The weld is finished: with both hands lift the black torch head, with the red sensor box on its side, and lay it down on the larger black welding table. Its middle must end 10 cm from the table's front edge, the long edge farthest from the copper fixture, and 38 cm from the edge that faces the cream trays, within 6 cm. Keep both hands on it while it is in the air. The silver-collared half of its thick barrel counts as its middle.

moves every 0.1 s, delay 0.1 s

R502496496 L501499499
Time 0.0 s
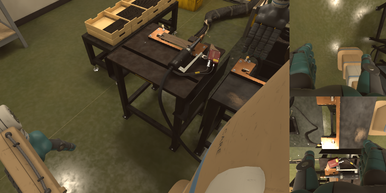C550 R630651455500600499437499422156t500404681i543593684m514593684r486593684l457593684e641531391 L408661313500600500563500578157t500597680i543407683m514407683r486407683l457407683e462623255

E507490
E523465
E543434
E557412
E558411
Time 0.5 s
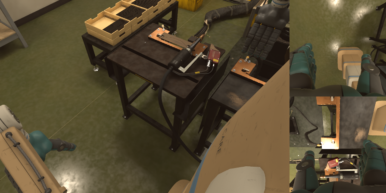C550 R630651454500600499437499422156t500404681i543593684m514593684r486593684l457593684e641531391 L408661313500600500563500578157t500597680i543407683m514407683r486407683l457407683e462623255

E544432
R501495496 L500498498
hold
hold
hold
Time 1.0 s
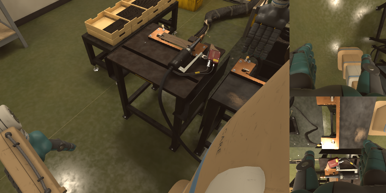C550 R630651454500600499437499422156t500404681i543593684m514593684r486593684l457593684e641531391 L408661312500600500563500578157t500597680i543407683m514407683r486407683l457407683e462623255

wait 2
L500499499
R498496498501502501500t500505500i500495500m500495500r500495500l500495500 L503498503502501499500t500494500i500506500m500506500r500506500l500506500
R492496500502505501500t500511500i500489500m500489500r500489500l500489500 L507496510504503497500t500489500i500511500m500511500r500511500l500511500
R486496502503509502500t500511500i500489500m500489500r500489500l500489500 L511494517506505494500t500488500i500512500m500512500r500512500l500512500
R480496505503512503500t500510499i500489499m500489499r500489499l500489499 L515493524509507492500t500490500i500511500m500511500r500511500l500511500
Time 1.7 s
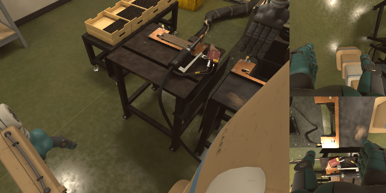C550 R626651456498600502431500427146t500412681i543584684m514584684r486584684l457584684e642532391 L411660317505600505566493575146t500588681i543416684m514416684r486416684l457416684e461622256

R475497507503515504500t500508499i500496500m500496500r500496500l500496500 L518491529511508491500t500490499i500511500m500511500r500511500l500511500
R473497507503517505500t500503499i500496500m500496500r500496500l500496500 L521491532512508489500t500490500i500511500m500511500r500511500l500511500
R472497508503517505500t500503499i500498500m500498500r500498500l500498500 L521490533512508489500t500490500i500511500m500511500r500511500l500511500
R472498509502517505500t500501500 L521490533513507489500t500490500i500511500m500511500r500511500l500511500
R472498509502517505500t500509502i500495501m500495501r500495501l500495501 L521490533514506489500t500490500i500511500m500511500r500511500l500511500
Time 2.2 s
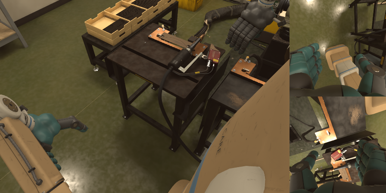C550 R611651462492599507412496452132t500419680i543577684m514577684r486577684l457577684e645544390 L423655336526594523572465560117t500575681i543432684m514432684r486432684l457432684e459619262

R472498509501517505500t500502500i500499500m500499500r500499500l500499500 L521491533513506489500t500490500i500511500m500511500r500511500l500511500
R472498509501517505500t500508501i500497500m500497500r500497500l500497500 L521491532513505489500t500490500i500511500m500511500r500511500l500511500
R472499510501518506500t500498499i500501499m500501499r500501499l500501499 L521491533513504489500t500490500i500511500m500511500r500511500l500511500
R472499510500518506500 L521491533513503489500t500490500i500511500m500511500r500511500l500511500
R472499509500517505500 L522490533513502489500t500490500i500512500m500512500r500512500l500512500
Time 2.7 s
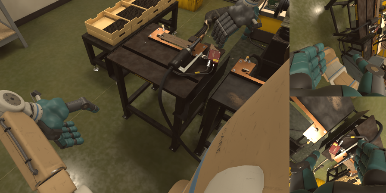C550 R595652470486598512402487485126t500423681i543575684m514575684r486575684l457575684e642559392 L435651355548578540567438542089t500562681i543448684m514448684r486448684l457448684e458616268

R471499509500517505500i500501500m500501500r500501500l500501500 L522491533513501488500t500490500i500512500m500512500r500512500l500512500
R472498509499517506500 L522491533513501488500t500490500i500505500m500505500r500505500l500505500
R472498510498517506500 L521491534512500489500t500489500i500506500m500506500r500506500l500506500
R471499510498517505500 L522491534511499489500t500489500
R470499510498517505500 L523491534511498488500t500500499i500501499m500501499r500501499l500501499
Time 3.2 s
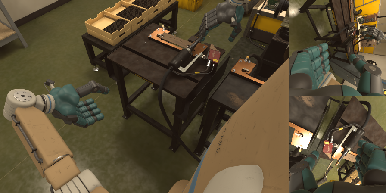C550 R578652476481597514404478519129t500421681i543576683m514576683r486576683l457576683e633574396 L448646375564555553551417525064t500550681i543459684m514459684r486459684l457459684e460612276

R470499510498516505500 L523491534511497488500t500493498i500505499m500505499r500505499l500505499
R471499510498516505500 L523491534510496489500t500497500i500501500m500501500r500501500l500501500
R471498510498517505500 L523491535509495489500t500495500i500501500m500501500r500501500l500501500
R471498510497516505500 L523491533508495489500t500498500
R473498509497514504500 L522492530507495490500t500490498i500504499m500504499r500504499l500504499
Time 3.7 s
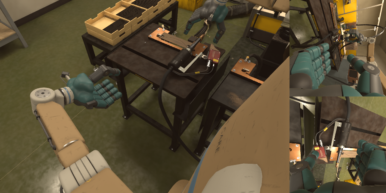C550 R561653484476596515418472549129t500421681i543576683m514576683r486576683l457576683e618584401 L461642395570530565529405512058t500545680i543462683m514462683r486462683l457462683e464608285

R478499507498512503500 L517493524506495492500t500498500i500499500m500499500r500499500l500499500
R484498505499509503500 L514494518504496494500t500495500i500501500m500501500r500501500l500501500
R491497502500505502500 L509495510502498496500t500501501i500498501m500498501r500498501l500498501
R497497499 L505496502501499498500i500499500m500499500r500499500l500499500
Li500499500m500499500r500499500l500499500
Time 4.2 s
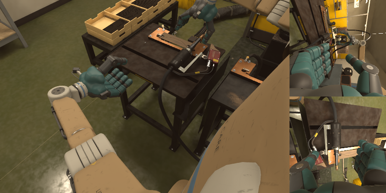C550 R553653487475596515427471561129t500421681i543576683m514576683r486576683l457576683e610586403 L466640404569518570518402507054t500541680i543462684m514462684r486462684l457462684e466604291

hold
hold
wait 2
R501496498
R501495497
hold
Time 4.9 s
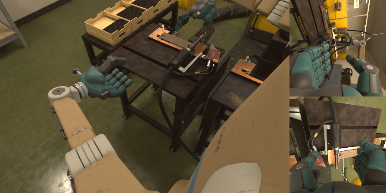C550 R554653487475595516426471561129t500421681i543576683m514576683r486576683l457576683e611586403 L466640404569518570518402507055t500542681i543461683m514461683r486461683l457461683e466605291

hold
R501497498
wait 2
L502496497
hold
Re492504503 Le498500504
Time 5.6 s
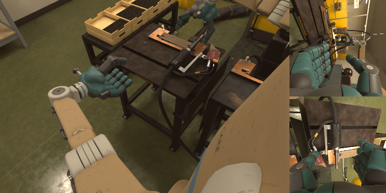C550 R554653487475595516426471561129t500421681i543576683m514576683r486576683l457576683e611586403 L466640404569518570518402507055t500542681i543461683m514461683r486461683l457461683e466605291

Re493506504 Le499505502
R501497498e493506504 Le499507502
Re493506504 Le499506503
R500496498e493508504 Le499508503
Re494509504 Le499510503
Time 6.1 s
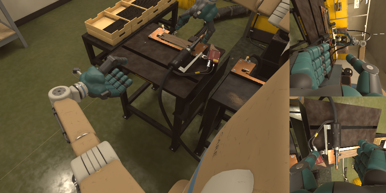C550 R554653487475596516426471561129t500421681i543576683m514576683r486576683l457576683e612589404 L467640404569518570519402507055t500542681i543461683m514461683r486461683l457461683e467613289

Re494509504 L501497497e499511503
Re494510505 L501496498e498512503
Re495511505 Le498514503
Re495512505 Le498515503
Re495512505 Le498515504
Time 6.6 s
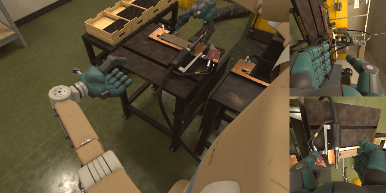C550 R554653487475596516426471561129t500421681i543576683m514576683r486576683l457576683e614593405 L467639404569518570519402507055t500542681i543461683m514461683r486461683l457461683e468623288

Re495512505 Le497516504
Re495513505 Le497517504
Re494513505 Le497517504
R500497498e494513505 Le496516505
Re494513505 Le496515505
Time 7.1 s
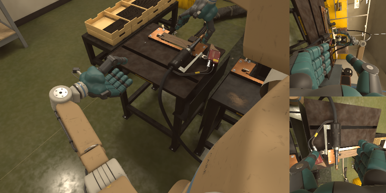C550 R554652487475595516426471561129t500421681i543576683m514576683r486576683l457576683e616597407 L467639404569518570519402508055t500542681i543461683m514461683r486461683l457461683e468635288

Re494513505 Le495514505
Re494513505 L500497498501500500500e495514505
Re493513505 Le495514506
Re493513505 Le494513506
Re493513505 Le494513506
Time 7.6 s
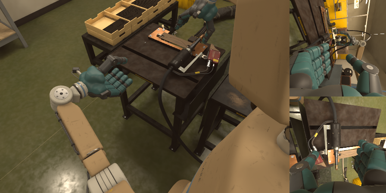C550 R554652487475596516426471561129t500421681i543576683m514576683r486576683l457576683e617601408 L467639404569518570519402507055t500542681i543461683m514461683r486461683l457461683e467646289

Re493514505 Le494513506
Re493514505 Le494513506
Re493514505 Le494512507
Re493514505 Le493512507
Re493515505 Le493512507
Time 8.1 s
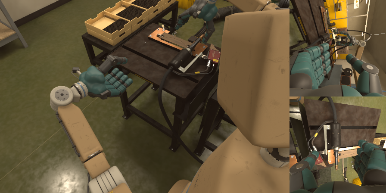C550 R554652487475596516426471561129t500421681i543576683m514576683r486576683l457576683e618605409 L467639404569518570519402507055t500542681i543461683m514461683r486461683l457461683e465655291

R501498497e492515505 L501499499e493512507
Re492515505 Le494511507
Re492513504 Le494508506
Re492513504 Le495505505
Re492512504 Le496504504
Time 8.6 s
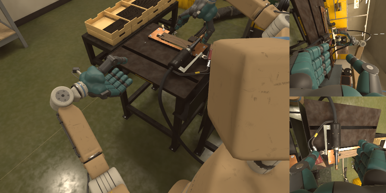C550 R553652487475596516426471561129t500421681i543576683m514576683r486576683l457576683e617608410 L467639404569518570519402507055t500542681i543461683m514461683r486461683l457461683e462662293

L500499498
R501499498e492511504 Le497501504
hold
R501500497
hold
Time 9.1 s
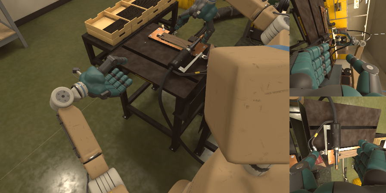C550 R553652487475596516426471561129t500421681i543576683m514576683r486576683l457576683e617609410 L467639404569518570519402507055t500542681i543461683m514461683r486461683l457461683e461664294

hold
hold
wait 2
R502502498e493512503 L501503498e498502503
R501509498e493518503 L501510498e498510503
R501517498e494523503 L500517499e498517504
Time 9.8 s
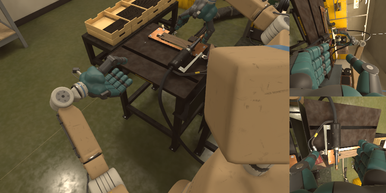C550 R554654487475596515426471561129t500421681i543576683m514576683r486576683l457576683e617612410 L467641404569518570519402507055t500542681i543461683m514461683r486461683l457461683e461667294

R501521498e495524503 L500521499500500499500e498520503
R501525497e496525502 L500526499e499522502
R501522497500500500500e496524503 L500523498e499521503
R502519497e496523503 L501519498e498520504
R502516498e496521503 L501516498e497519504
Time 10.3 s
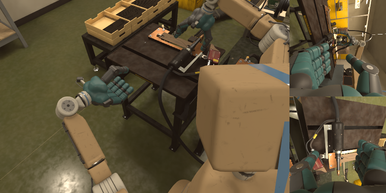C550 R553667487475596515426471561129t500421681i543576683m514576683r486576683l457576683e618620410 L466654404569518570518402507055t500542681i543461683m514461683r486461683l457461683e461680294

R502517497e496521503 L500517498e497519504
R502517497e497520503 L500517499e497519504
R502517497e497519502 L501518499e498520504
R502517497e497518502 L501518498e498520504
R502516497e497517502 L500517498e497520504
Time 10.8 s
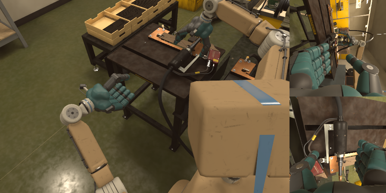C550 R553678487475596515426471561129t500421681i543576683m514576683r486576683l457576683e619625410 L467665404569518570518402507055t500542681i543461683m514461683r486461683l457461683e461693295

R502515497e498514501 L500516498e497520504
R502512496e497509500 L501513498e496519505
R503506496e497504500 L501506498e496513506
R503499496 L501499498
L501497498501500501500
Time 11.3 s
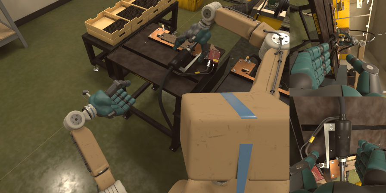C550 R553686487475596515426471561129t500421680i543576683m514576683r486576683l457576683e618624409 L467672404569518570518402507055t500542681i543461683m514461683r486461683l457461683e459702296

hold
hold
hold
R499510496501500501500t500501500 L500499499
R496522498t500505501i500497501m500497501r500497501l500497501
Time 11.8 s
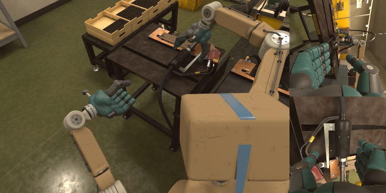C550 R553686487475596515426471561129t500421680i543576683m514576683r486576683l457576683e618626409 L467672404569518570519402507055t500542681i543461683m514461683r486461683l457461683e460702296

R495527500501501501500t500502500i500497500m500497500r500497500l500497500
R494525501t500505501
R495520500501500501500t500512502i500495501m500495501r500495501l500495501
R497514499t500501500i500499500m500499500r500499500l500499500
R500506499t500498499
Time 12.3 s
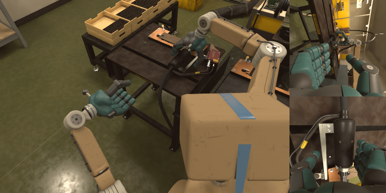C550 R549700489474595516427469561118t500428682i543572684m514572684r486572684l457572684e617640412 L467672404569518570519402507055t500542681i543461683m514461683r486461683l457461683e460702296

R502500498501500500500i500502499m500502499r500502499l500502499
hold
hold
R501500499t500502500i500497500m500497500r500497500l500497500
R500503500t500504500i500498500m500498500r500498500l500498500
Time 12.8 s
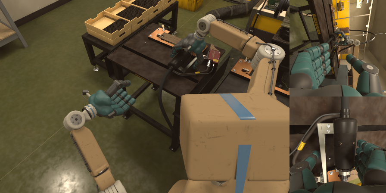C550 R549701489474595517427469561123t500424681i543573683m514573683r486573683l457573683e617641412 L467672404569518570519402507055t500542681i543461683m514461683r486461683l457461683e460702296

R500503500t500502500i500497500m500497500r500497500l500497500
R500502500t500503500
R500502499t500513501i500493501m500493501r500493501l500493501
Rt500525501i500489501m500489501r500489501l500489501
Rt500525501i500489501m500489501r500489501l500489501
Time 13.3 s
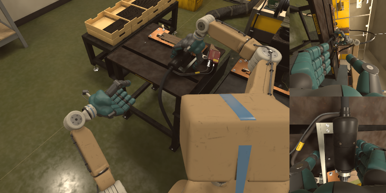C550 R549702490475595516427470561113t500429680i543568684m514568684r486568684l457568684e616644412 L467672404569518570519402507055t500542681i543461683m514461683r486461683l457461683e460702296

Rt500527500i500489501m500489501r500489501l500489501
hold
Rt500529499i500486500m500486500r500486500l500486500
hold
hold
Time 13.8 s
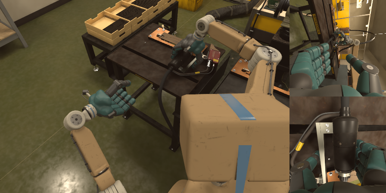C550 R549702490474595516427470561107t500433681i543566684m514566684r486566684l457566684e616644412 L467672404569518570519402507055t500542681i543461683m514461683r486461683l457461683e460702296

R501499498502500500500
R502497498502500499500
hold
hold
R500495496503501499500
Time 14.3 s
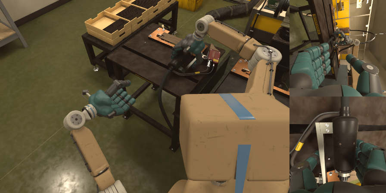C550 R548702490475595517427470561107t500433681i543566684m514565684r486566684l457566684e616644412 L467672404569518570519402507055t500542681i543461683m514461683r486461683l457461683e460702296

R497494495505502497500
R492493493504503496500
R488493492504505497500
R483493492503507498500
R480493492501508498500
